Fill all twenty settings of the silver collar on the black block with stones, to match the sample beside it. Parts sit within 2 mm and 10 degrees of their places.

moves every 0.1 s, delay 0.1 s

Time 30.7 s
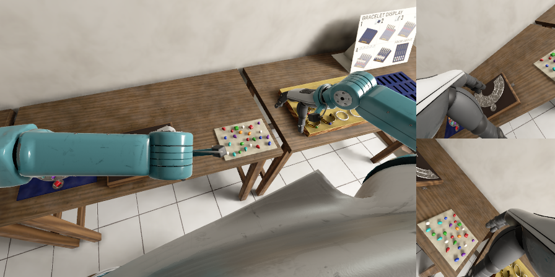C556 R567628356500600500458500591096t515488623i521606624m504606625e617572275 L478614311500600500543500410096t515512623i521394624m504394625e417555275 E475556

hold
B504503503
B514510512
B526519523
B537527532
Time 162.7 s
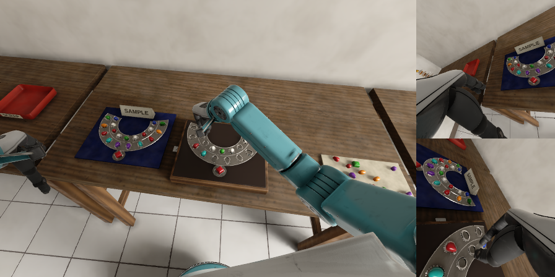C553 R495630356500600501447499585004t515532625i516558626m507544572e560598288 L407598303499600501553502415096t515512623i521394624m504394625e368555230 E488553

R500502500
R501501500
hold
hold
hold
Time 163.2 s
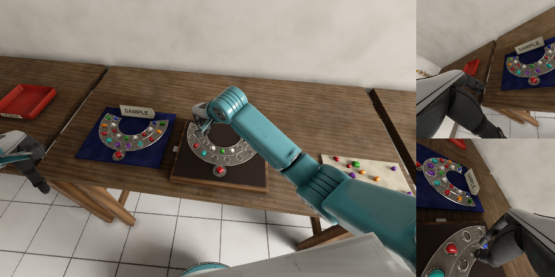C553 R495631356499600501447499585004t515532625i516558626m507544572e560598288 L407598303499600501553502415096t515512623i521394624m504394625e368555230 E488553

hold
R500504500
R500507500
R500509500
R500508500
R500506500
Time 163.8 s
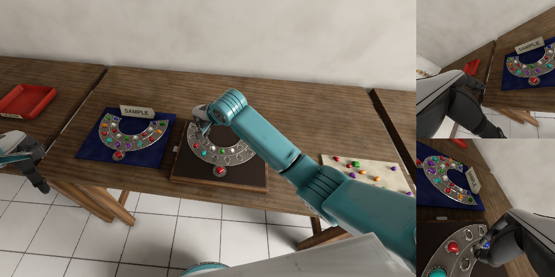C553 R495633356499600501447499585004t515532625i516558626m507544572e560598287 L407598303499600501553502415096t515512623i521394624m504394625e368555230 E488553

R500505500
R500504500
R500503500e504498503
hold
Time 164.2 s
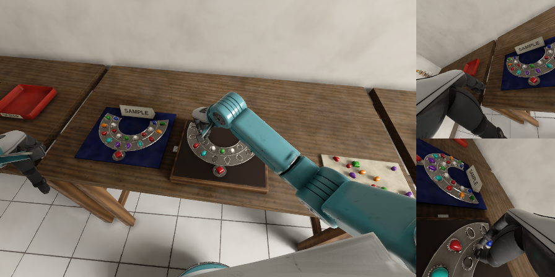C553 R495635356499600501447499585004t515532625i516558626m507544572e561598287 L407598303499600501553502415096t515512623i521394624m504394625e368555230 E488553

hold
hold
Rt501501500i500499500
R500500500t500499500i500499500
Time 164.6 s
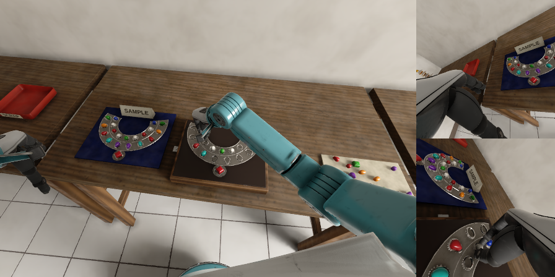C553 R495635356499600501447499585004t515532625i516558626m507544572e561598287 L407598303499600501553502415096t515512623i521394624m504394625e368555230 E488553

Ri500501500
R500499500t500498500i500502500
R500496500t500498500i500503500
R501491500t500497500i500503500
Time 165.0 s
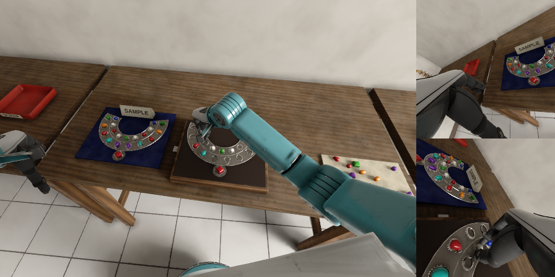C553 R495635356499600501447499585006t515531625i516559626m507544572e561598287 L407598303499600501553502415096t515512623i521394624m504394625e368555230 E488553

R504485500t500497500i499506500m500500501
R511481500t500499500
R527478500500501500500m500500502
R542478500500502500500
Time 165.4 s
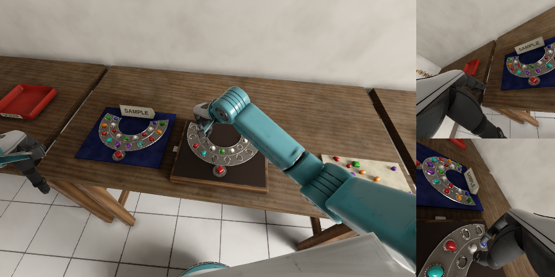C553 R498628356499600501447498585011t514528625i515565626m507544573e566597288 L407598303499600501553502415096t515512623i521394624m504394625e368555230 E488553

R551482499500503500500i500500499
R554487498500503499500
R555490496499503499500
R555491494499504500500t501500500
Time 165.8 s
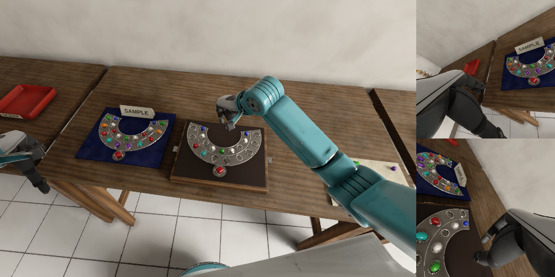C553 R519621356500600502451498587011t514529625i515564625m507544574e582596284 L407598303499600501553502415096t515512623i521394624m504394625e368555229 E488553

R555492492500504500500
R554493491500505500500
R554495490499505500500
R554496488499506500500
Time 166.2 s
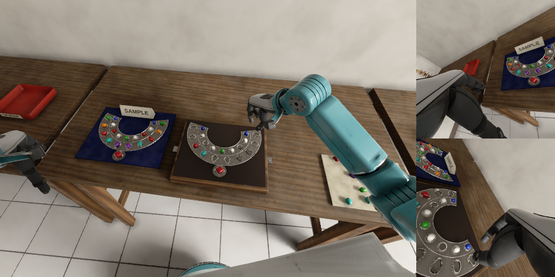C553 R542618352499600502457498590011t515528625i515565625m507544574e599592275 L407598303499600501553502415096t515512623i521394624m504394625e368555230 E488553

R554497486500506499500
R553499484500507499500
R553500483500508500500
R552501481499508500500
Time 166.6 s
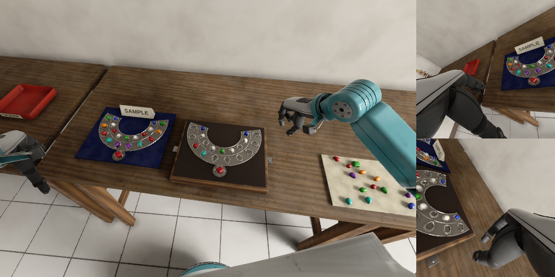C553 R565617346500600502466498594011t515529625i515565625m507544574e614585262 L407598303499600501553502415096t515512623i521394624m504394625e368555229 E488553

R552502479499508500500
R551504478500509500500
R550506476500509499500
R549507475499510499500
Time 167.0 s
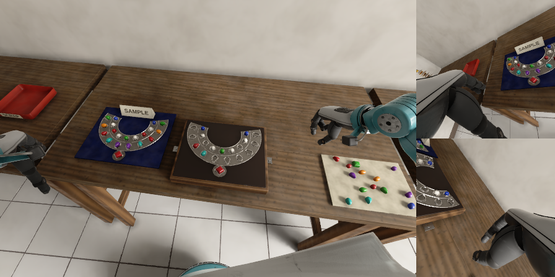C553 R586618337499600502477498597011t515529625i515565625m507544574e621580245 L407598303499600501553502415096t515512623i521394624m504394625e368555229 E488553

R549508473499511499500
R548509472500511499500
R547511471500512500500
R545512470500512500500
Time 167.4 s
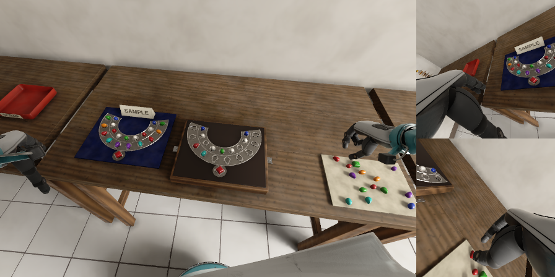C553 R607621326500600502492498600011t515529625i515565625m507544574e619580228 L407598303499600501553502415096t515512623i521394624m504394625e368555229 E488553

R543516469499512499500
R540519470499511499500
R529521478499510500500
R516520487500507500500
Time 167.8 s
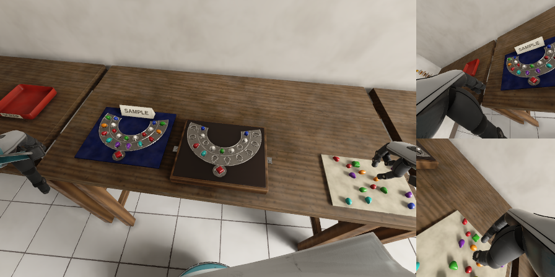C553 R624628313500600501509499600011t515529625i515565625m507544574e614581217 L407598303499600501553502415096t515512623i521394624m504394625e368555230 E488553

R506513495500504499500
hold
hold
hold
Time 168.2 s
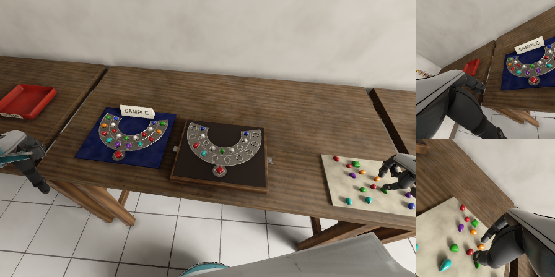C553 R627633311501600501514499599011t515529625i515565625m507544574e612582216 L407598303499600501553502415096t515512623i521394624m504394625e368555230 E488553

R500508501
R501516501
R501519501
R500517501
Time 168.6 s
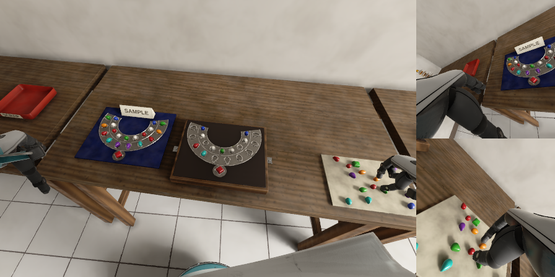C553 R627637311501600501514499599011t515529625i515565625m507544574e611584217 L407598303499600501553502415096t515512623i521394624m504394625e368555230 E488553

R500514501
R500510500
R500507500
R500504500
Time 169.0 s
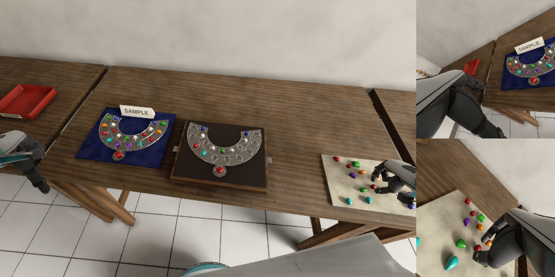C553 R627642312501600501514499599011t515529625i515565625m507544574e610585217 L407598303499600501553502415096t515512623i521394624m504394625e368555230 E488553

R500502500
hold
hold
Rt500506500i501496501
hold
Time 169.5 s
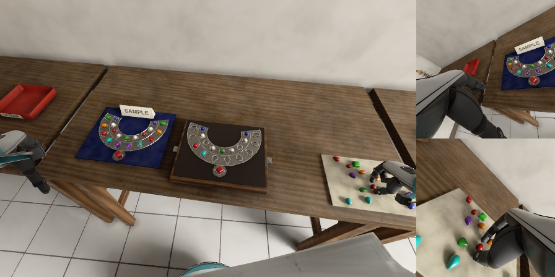C553 R627643312501600501514499599010t515529625i515564625m507544574e610585217 L407598303499600501553502415096t515512623i521394624m504394625e368555230 E488553

Ri501495500
Rt500507499i500493499
Rt500506499i500493499
Rt500502499i500499499
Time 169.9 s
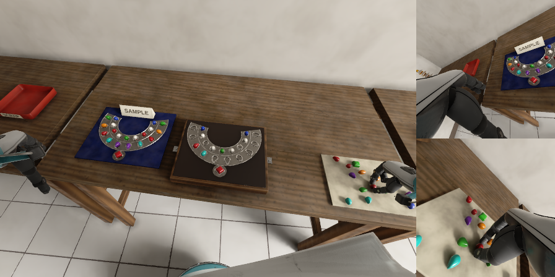C553 R627643312501600501514499599003t515534625i516559626m507544574e610585217 L407598303499600501553502415096t515512623i521394624m504394625e368555230 E488553

Rt500502499i500498499m500499499
hold
Rm500500498
R500502500
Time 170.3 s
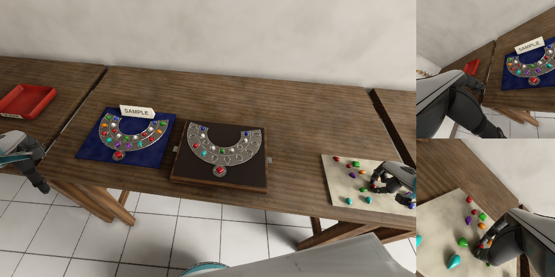C553 R627643312501600501514499599003t515533625i516559625m507543573e610585217 L407598303499600501553502415096t515512623i521394624m504394625e368555230 E488553

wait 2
R500501500
R500500500
R500497500
R500494500
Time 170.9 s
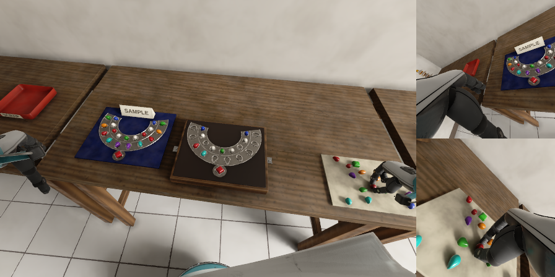C553 R627643312501600501514499599003t515533624i516559626m507544572e610585217 L407598303499600501553502415096t515512623i521394624m504394625e368555230 E488553

R500490500
R499487500
R497487501500499500500
R493490503500498500500
